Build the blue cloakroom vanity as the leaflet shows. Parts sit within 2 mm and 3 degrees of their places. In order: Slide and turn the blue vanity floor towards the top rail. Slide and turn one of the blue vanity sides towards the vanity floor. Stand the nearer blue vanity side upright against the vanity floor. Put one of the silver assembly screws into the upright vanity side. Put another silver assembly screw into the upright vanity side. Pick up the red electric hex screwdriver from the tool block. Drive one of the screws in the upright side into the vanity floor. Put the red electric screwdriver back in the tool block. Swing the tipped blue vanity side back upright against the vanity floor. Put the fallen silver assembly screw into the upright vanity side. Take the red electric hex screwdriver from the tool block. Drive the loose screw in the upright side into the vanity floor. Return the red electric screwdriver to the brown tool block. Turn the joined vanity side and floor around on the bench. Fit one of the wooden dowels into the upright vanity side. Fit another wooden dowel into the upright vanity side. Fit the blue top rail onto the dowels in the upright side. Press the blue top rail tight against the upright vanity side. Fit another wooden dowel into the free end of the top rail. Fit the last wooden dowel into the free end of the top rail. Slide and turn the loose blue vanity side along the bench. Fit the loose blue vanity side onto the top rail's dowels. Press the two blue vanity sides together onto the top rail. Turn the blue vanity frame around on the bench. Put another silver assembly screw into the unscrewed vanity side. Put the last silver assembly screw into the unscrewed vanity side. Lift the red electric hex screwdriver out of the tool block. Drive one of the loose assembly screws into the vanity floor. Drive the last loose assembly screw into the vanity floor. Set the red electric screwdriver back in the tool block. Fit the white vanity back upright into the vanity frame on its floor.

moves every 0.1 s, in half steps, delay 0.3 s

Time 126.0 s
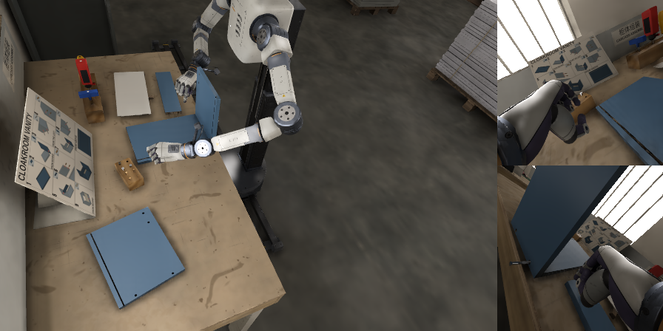C550 R464740544482588457466453419000t521544580i517547624m506544575r490541566l477539560e472711668 L446736446451586515587545522009t517470606i518435608m506457574r490460566l478461560e561668450

L422506485491482470500e402490498
L413506486491482468500e388492507
L409504484490480466500
L419504488490482469500
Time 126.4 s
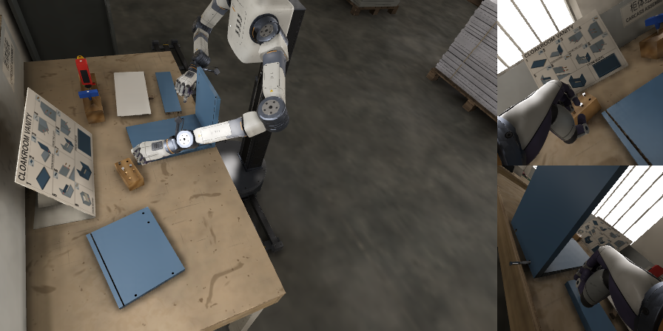C550 R464740544482588457466453419000t521544580i517547624m506544575r490541566l477539560e472711668 L433737443466594507590531530009t517470606i518435608m506457574r490460566l478461560e543664448

L437504490491484475500
L461502491495490484500
L482500495
L496500498
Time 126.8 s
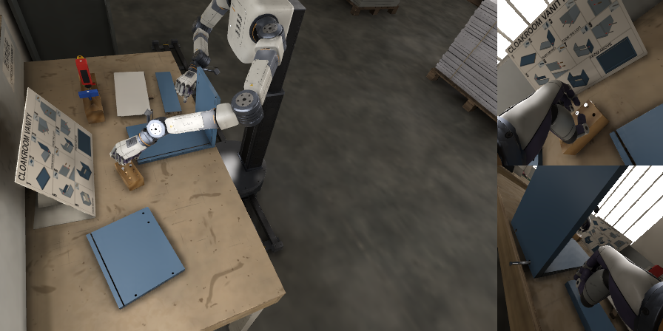C550 R464740544482588457466453419000t521544580i517547624m506544575r490541566l477539560e472711668 L417738440487599498591513540009t517470606i518436608m506457574r490460566l478461560e521663452

hold
hold
L500514500
L502528499
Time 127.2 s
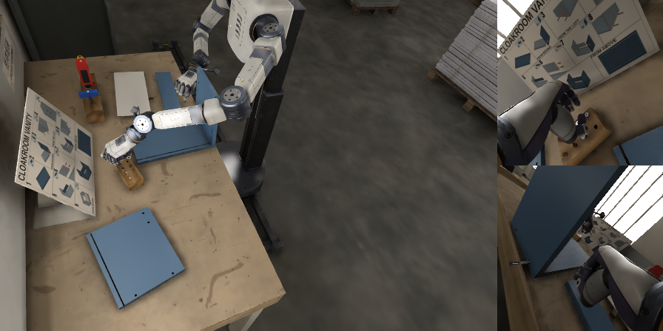C550 R464740544482588457466453419000t521544580i517547624m506544575r490541566l477539560e472711668 L414738440492600496590509543009t517470606i518436608m506457574r490460566l478461560e518664454

L502534499
L502530499498500501500
L501526502
L501522502
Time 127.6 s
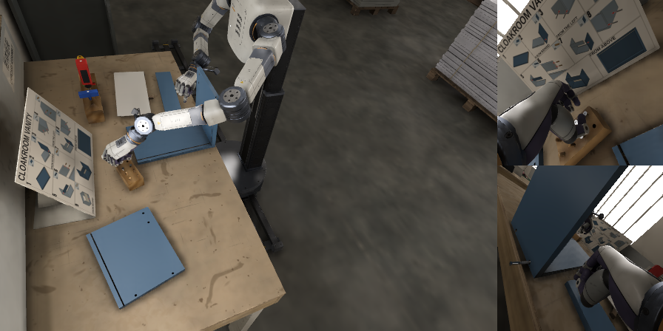C550 R464740544482588457466453419000t521544580i517547624m506544575r490541566l477539560e472711668 L414742439492600496590509543009t517470606i518436608m506457574r490460566l478461560e517666454

L500514500
hold
hold
Lt501501502
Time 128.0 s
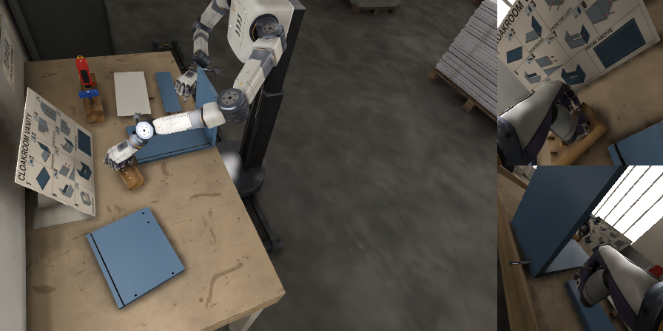C550 R464740544482588456466453419000t521544580i517547624m506544575r490541566l477539560e472711668 L414746440491599495590510543008t517470605i518435608m506457574r490460566l478461560e517668455

Lt501502502
Lt500496502i500505500
hold
Li500505500
Li501505500
Lt501499501i501505500
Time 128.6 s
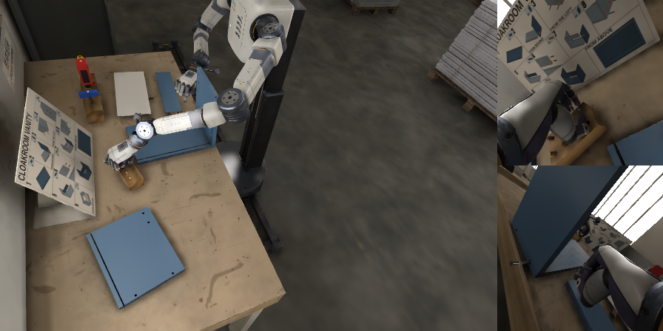C550 R464740544482588456466453419000t521544580i517547624m506544575r490541566l477539560e472711668 L414746440491599495590510543005t517468605i518438608m506457574r490460566l478461560e516668456

Lt501503501i501505500
Lt501502500i500501499
Lt501498499i500503498m500500498r500499498l501500498
Lt501496498i500503497m500500497r500500497
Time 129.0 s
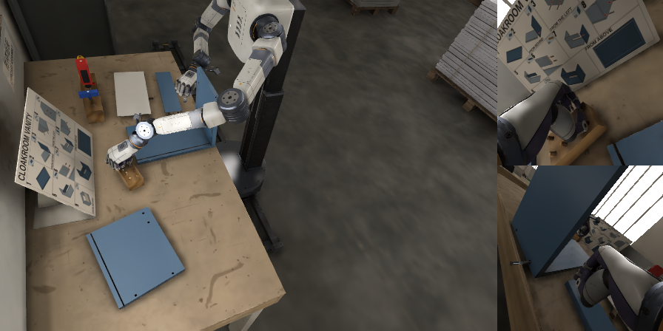C550 R464740544482588456466453419000t521544580i517547624m506544575r490541566l477539560e472711668 L414746440491599495590510543000t517465606i519443608m506457574r490460566l478461560e516668456

Lt501496499m500500497l501499497
Lt501496499i501505498m500500497r500500497
Lt500497500m500500497r500500497l501500498
Lm500500497r500500497l500500498
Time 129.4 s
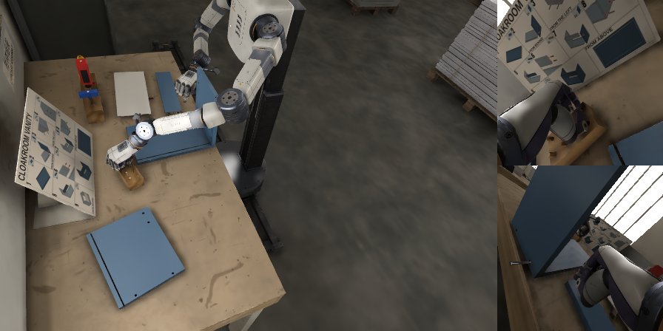C550 R464740544482588456466453419000t521544580i517547624m506544575r490541566l477539560e472711668 L414746439491599495590510543000t518464604i519444607m507457572r490460564l479461558e516668456

Lm500500497r500500497l500500498
Lt500497500m500500497l500500498
Lm500500497r500499497l500499498
L500502500
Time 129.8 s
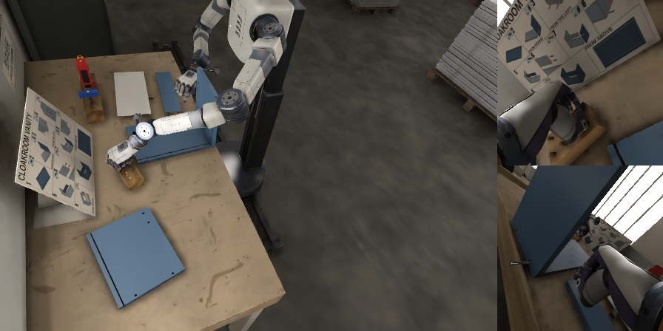C550 R464740544482588456466453419000t521544580i517547624m506544575r490541566l477539560e472711668 L414746439491599495590510543000t518463604i519446607m507456568r491460560l479460555e516668456

L500500500i500504499m500499498l500499498
L499494498m500499498r499499499
L501486497
L502478499t501496499i501505498m500499499r499499499l500499499
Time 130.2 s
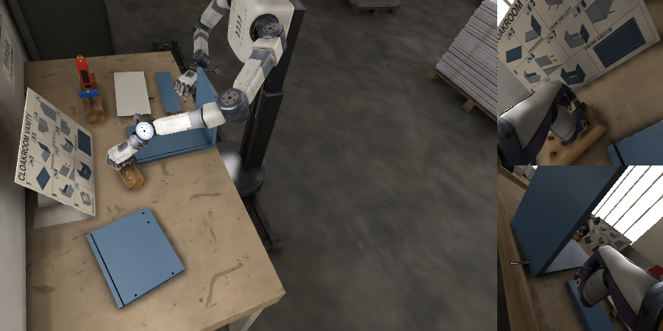C550 R464740544482588456466453419000t521544580i517547624m506544575r490541566l477539560e472711668 L414746440491599495590510543000t518463605i519445607m507456565r491459557l479459552e516668455

L502472499
L500466500t500497499i500503498r500499499e504478491
L498458501m500500501r500499500l500500501
L498454501t500496498i501504498
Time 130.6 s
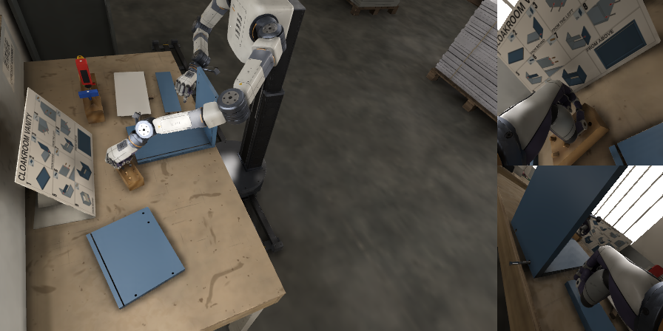C550 R464740544482588457466453419000t521544580i517547624m506544575r490541566l477539560e472711668 L414743439491600495590510543000t518463605i519446608m507455563r490458556l478458551e518666454

L502452499t500497499i500503499r500500501
L509454492501500502500t500498499i500502499m500501502r500500502l501501501
L523458481499500506500m500501503r500501502l501501502
L549474457496500509500r500501502
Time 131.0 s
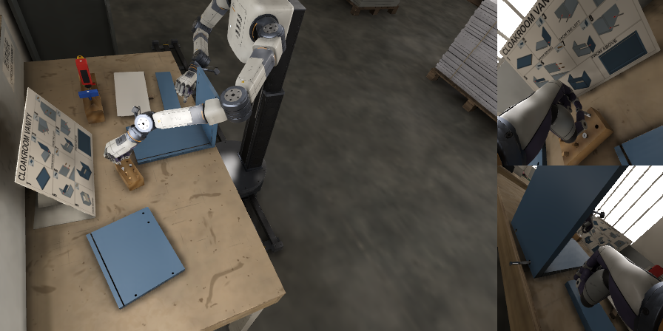C550 R464740544482588457466453419000t521544580i517547624m506544575r490541566l477539560e472711668 L414735439491599495590510543000t517463605i519446608m507455563r490457556l478458552e519662452

L574490437495500515500m500500502r500501502
L588500423495500518500
L592504421494500520500l500501501
L590504422494502520500m500500501
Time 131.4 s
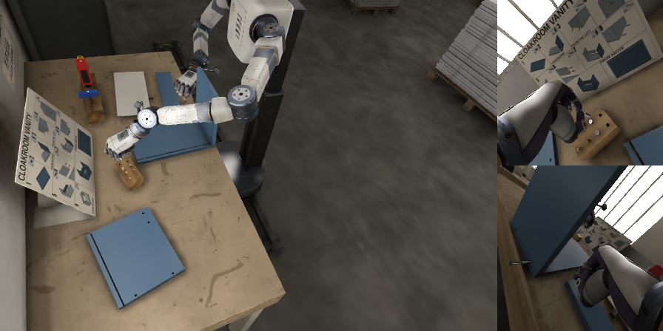C550 R464740544482588456466453419000t521544580i517547624m506544575r490541566l477539560e472711668 L420728434487599494589515542000t517463605i519446608m507456566r490458559l478459553e530659448

L590504426493502519500
L590502429493502519500l501500500
L587504435494500520500
L577504446493500519500
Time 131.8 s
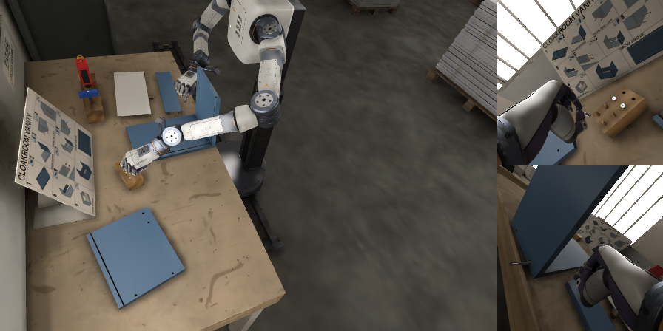C550 R464740544482588456466453419000t521544580i517547624m506544575r490541566l477539560e472711668 L438728417473596490587529541000t517463605i519445608m507456567r490459560l478460554e549658446

L562504460495502515500
L552502467496502512500
L551502468496502512500
L557504466494500513500
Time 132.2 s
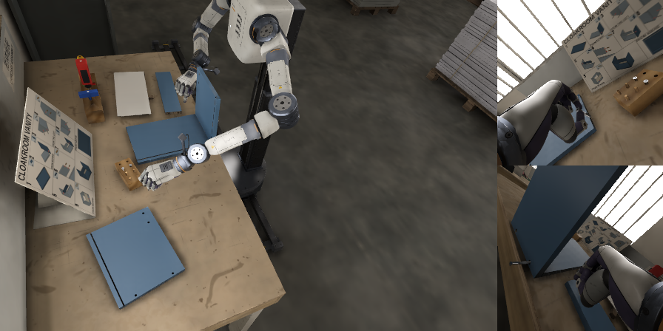C550 R464740544482588456466453419000t521544580i517547624m506544575r490541566l477539560e472711668 L454729405461591485582542539000t517463605i519446608m507456567r490459560l479460554e563660447

L565504464494500516500
L569504463494502516500
L580504466491502520500
L593504472490502525500e552542533
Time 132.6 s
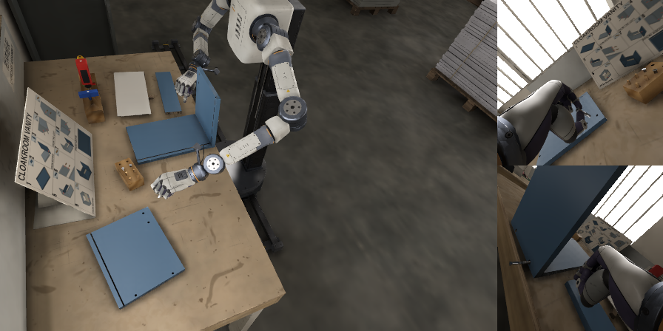C550 R464740544482588456466453419000t521544580i517547624m506544575r490541566l477539560e472711668 L464729399453587483579550536000t517463605i519446608m507456567r490459560l479460554e572665451

L610510483489502531500e562546546
L618508496486504535500t501497499i501504498m500500499e559548548
L612510516486504535500r500499499l500499499
L603514536486504535500t501496499m500500498r500499498l500499498
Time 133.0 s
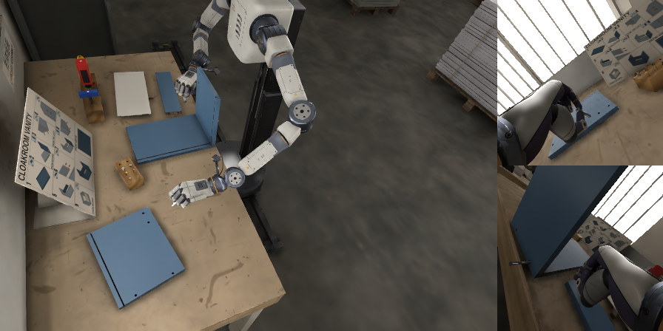C550 R464740544482588456466453419000t521544580i517547624m506544575r490541566l477539560e472711668 L480729392440577479571563531000t517463605i519445608m507456567r490459560l479460554e582672457

L588518560486504535500t501495498i501505497m500500497r500499498
L575520580486502535500r500499498l500499498
L560522595489502531500m500499498r500499498
L551522603489500528500
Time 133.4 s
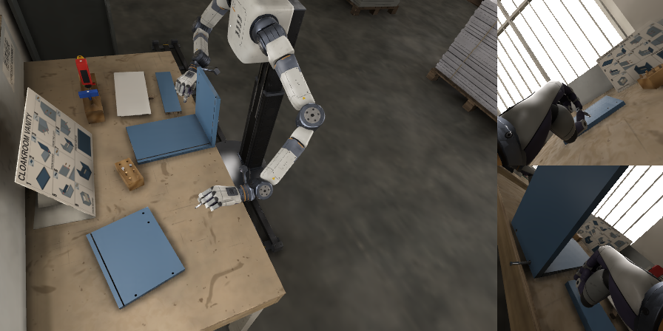C550 R464740544482588456466453419000t521544580i517547624m506544575r490541566l477539560e472711668 L502731396423559474554581523000t518463606i519446608m507456566r490458558l478459553e593681468

L540524607490500525500
L529524609490498525500
L517526612492498521500
L511526614493498519500
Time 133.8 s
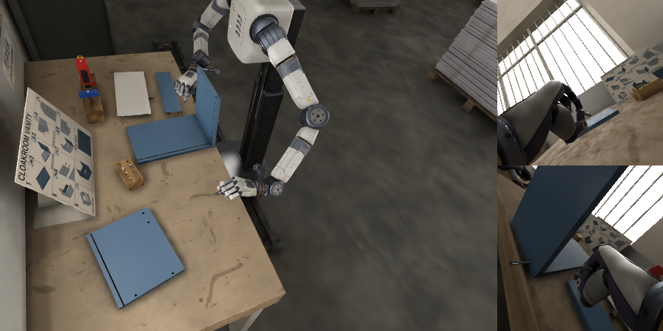C550 R464740544482588457466453419000t521544580i517547624m506544575r490541566l477539560e472711668 L514734414413539470536592516000t518463606i519446608m507455563r490457556l478458551e602691484

L506526614492498517500
L506526614492498517500
L503528617492498517500
L500528616494496516500
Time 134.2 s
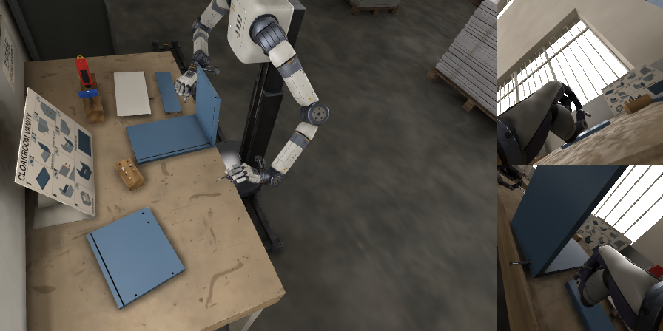C550 R464740544482588457466453419000t521544580i517547624m506544575r490541566l477539560e472711668 L518738437409525467522597511000t518463606i519446608m507455563r490457556l478458551e606698501

L496526614492496514500e491524560
L495528615492496514500e488520552
L494528613492496514500
L490528615494496513500
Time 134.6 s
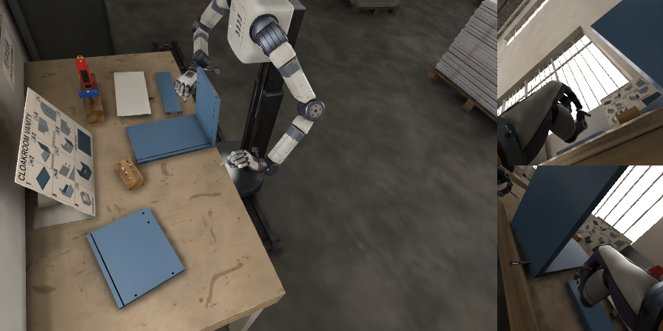C550 R464740544482588457466453419000t521544580i517547624m506544575r490541566l477539560e472711668 L519743460408512463511599506000t518463606i519446608m507455563r490457556l478458551e605704516

L489528613493496511500e474524557
L487528615493496511500e474520533
L488526605493496511500e474520514
L485524592495496510500e470522517
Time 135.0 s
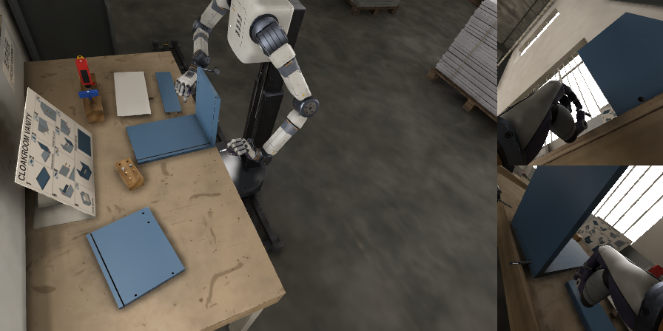C550 R464740544482588457466453419000t521544580i517547624m506544575r490541566l477539560e472711668 L518748483409502459501600501000t518463606i519446608m507455563r490457556l478458551e601709528

L481518559497498507500
L473510529498498504500
L474504504
L477502493
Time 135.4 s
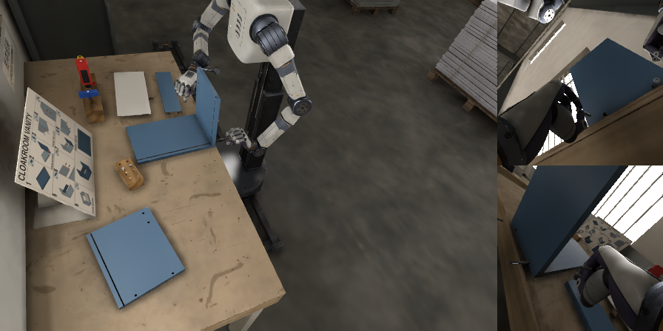C550 R464740544482588457466453419000t521544580i517547624m506544575r490541566l477539560e472711668 L515753503410493456494600497000t518463606i519446608m507455563r490457556l478458551e595713532

L486500492500502500500
hold
hold
hold
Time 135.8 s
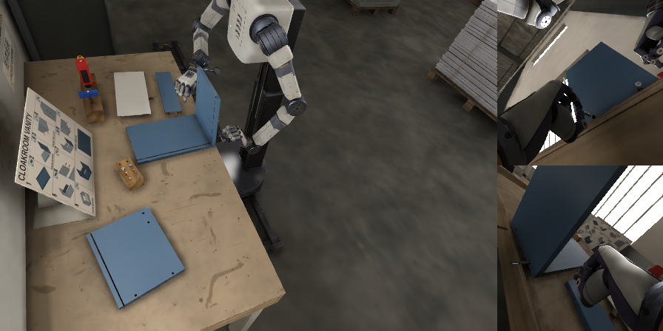C550 R464740544482588457466453419000t521544580i517547624m506544575r490541566l477539560e472711668 L510754504411492455493600496000t518463606i519446608m507455563r490457556l478458551e592715532

L495500496499498503500
L490498495498496504500
L486498492498496504500
L487498494499498503500
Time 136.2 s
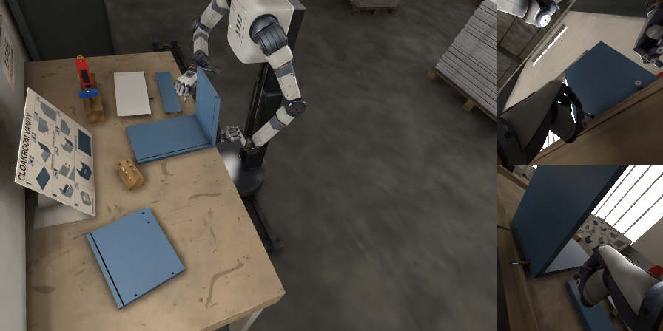C550 R464740544482588457466453419000t521544580i517547624m506544575r490541566l477539560e472711668 L510754504411491456492600496000t518463606i519446608m507455563r490457556l478458551e592715532

L487500494499498503500
L487500494
L489500493
L490500495
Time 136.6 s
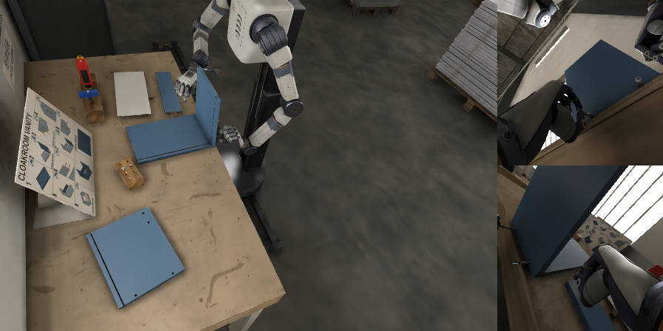C550 R464740544482588457466453419000t521544580i517547624m506544575r490541566l477539560e472711668 L507753503412489454490599495000t518463606i519446608m507455563r490457556l478458551e589717532

hold
hold
hold
L493500497
